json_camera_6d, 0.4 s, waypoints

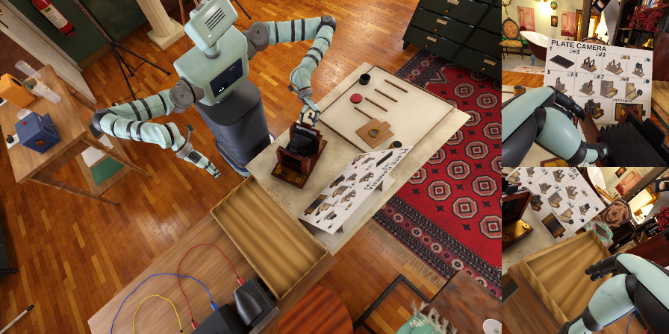R -161 6 867, 20 40 89, 76 51 -40, 81, tips 13 -10 103, 18 89 104, 3 90 105. L 239 -181 959, -26 91 34, -85 -38 37, 22, tips 13 -15 104, 13 -62 105, 5 -38 53. Base. Camera 1037, -20 -40 -89
{"right": {"position": [-0.161, 0.006, 0.867], "rotation": [0.621, -0.757, 0.203, 0.758, 0.515, -0.400], "gripper": 0.081, "thumb": [0.013, -0.010, 0.103], "index": [0.018, 0.089, 0.104], "middle": [0.003, 0.090, 0.105]}, "left": {"position": [0.239, -0.181, 0.959], "rotation": [-0.467, 0.187, -0.864, -0.845, -0.382, 0.374], "gripper": 0.022, "thumb": [0.013, -0.015, 0.104], "index": [0.013, -0.062, 0.105], "middle": [0.005, -0.038, 0.053]}, "base": [0.000, 0.000, 0.000]}

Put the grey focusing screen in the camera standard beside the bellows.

{"right": {"position": [-0.161, 0.006, 0.867], "rotation": [0.621, -0.757, 0.204, 0.758, 0.515, -0.400], "gripper": 0.081, "thumb": [0.013, -0.010, 0.103], "index": [0.018, 0.089, 0.104], "middle": [0.003, 0.090, 0.105]}, "left": {"position": [0.245, -0.168, 0.987], "rotation": [-0.466, 0.188, -0.865, -0.846, -0.381, 0.373], "gripper": 0.007, "thumb": [0.014, -0.032, 0.100], "index": [0.014, -0.046, 0.101], "middle": [0.005, -0.038, 0.052]}, "base": [0.000, 0.000, 0.000]}
